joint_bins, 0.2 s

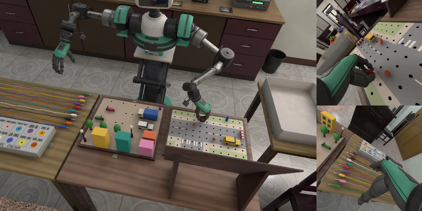R joints 85 98 -65 119 77 -68 35, 459 -422 1024, 1 0 -100, 98 -17 1, 96, tips 15 -12 123, 21 106 124, 4 106 125, -13 107 122, -28 104 102. L joints 69 65 -73 104 41 -101 113, 498 398 844, 0 3 -100, -23 -97 -3, 1, tips 21 -38 123, 26 -63 127, 5 -45 118, -10 -43 56, -22 -42 51. Torso joints 227. Base. Camera 1331 263 1790, -67 -10 -73, -21 98 5

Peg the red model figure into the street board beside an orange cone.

128 128 128 128 128 128 128 255 128 128 128 128 128 128 128 128 128 128 128 128 128 128 128 130 129 130 130 130 125 127 54 126 136 129 128 123 128 128 115 132 128 129 131 127 129 130 128 128 128 128
